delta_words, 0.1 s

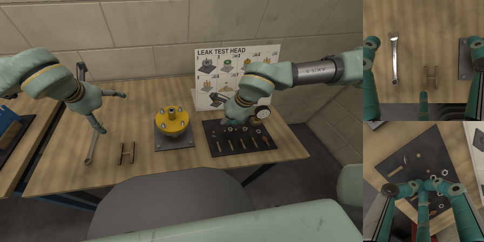R 185 446 351, -3 98 22, 80 -11 59, 0, tips 0 -8 145, 7 4 144, -7 4 144. L -277 362 342, -7 88 47, 80 -23 55, 142, tips 0 82 147, 71 -41 147, -71 -41 147. Base. Head -8 52. Camera 1391, 0 79 62, 100 0 0

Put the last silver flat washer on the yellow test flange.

R left 57 up 28 near 2 tipaway 1 tipleft 3 close 1i501500501m500500501 L right 0 close 1t500500500i500500500m501500500 B500500500
